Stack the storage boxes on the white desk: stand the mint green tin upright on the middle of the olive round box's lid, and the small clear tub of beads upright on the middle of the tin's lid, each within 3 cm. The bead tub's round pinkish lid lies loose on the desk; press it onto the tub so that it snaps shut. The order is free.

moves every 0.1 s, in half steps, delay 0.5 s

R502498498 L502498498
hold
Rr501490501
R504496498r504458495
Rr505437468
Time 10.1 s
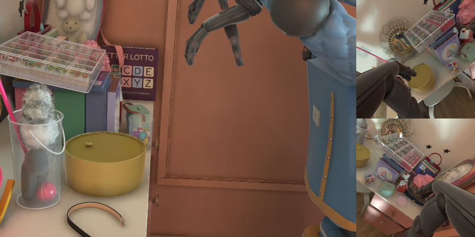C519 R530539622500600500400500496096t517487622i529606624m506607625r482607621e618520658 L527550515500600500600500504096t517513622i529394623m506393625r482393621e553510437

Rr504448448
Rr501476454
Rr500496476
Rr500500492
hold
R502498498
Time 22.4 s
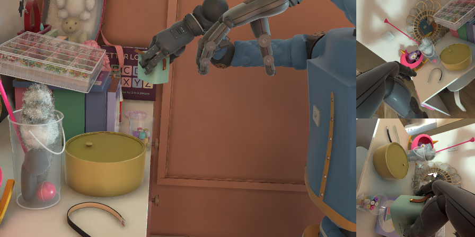C519 R490565552453577543436504423057t517509623i527584625m506581624r487542557e542564615 L531538443500600500600500504096t517513622i529394623m506393625r482393621e591529386

R468532413500490502500
R468532413500488500500
R470534415498488500500
R473534425498490502500
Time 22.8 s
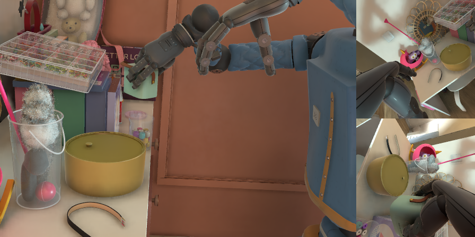C519 R483572531450577539443504418057t518509624i527583625m506580624r486543556e537565600 L531538443500600500600500504096t517513622i529394623m506393625r482393621e591529386

R478534440498492502500
R485534464
R495532487
R500518500
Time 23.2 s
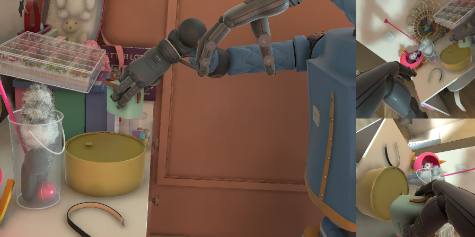C519 R475579511447577535449504414057t518509624i527583625m506580624r486543556e536566584 L531538443500600500600500504096t517513622i529394623m506393625r482393621e591529386

R502504502
hold
hold
hold
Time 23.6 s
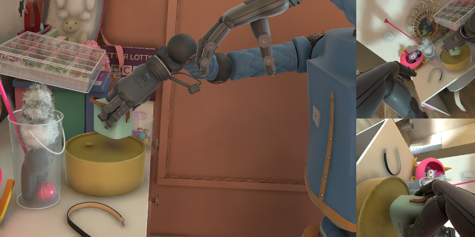C519 R471587502446577533452503412057t518509624i527583625m506580624r486543556e537568576 L531538443500600500600500504096t517513622i529394623m506393625r482393621e591528386

hold
R502496504
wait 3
R502508504t501523497
R504518504
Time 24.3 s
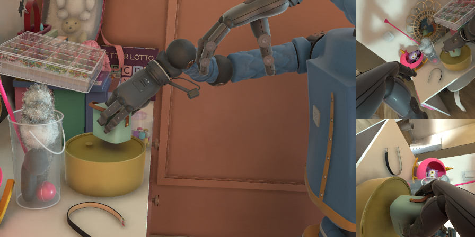C519 R471588502445577532452503412057t518509624i527583625m506580624r486543556e537569577 L531538443500600500600500504096t517513622i529394623m506393625r482393621e591529386

R504520502
R502514502
R502510502
R502508502t501517499i499491500m500494499
R502504502t500506500i500497500m500498500
